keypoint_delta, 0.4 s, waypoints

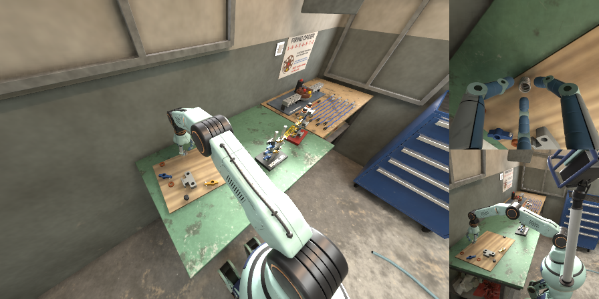R -241 661 619, -6 100 7, 84 9 -54, 40, tips 0 -28 147, 24 14 147, -24 14 147. Base. Head -37 47. Camera 709, 0 73 69, 100 0 0

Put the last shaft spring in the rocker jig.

R500512500504500497497499502t500500500i500500500m500500500 B500500500
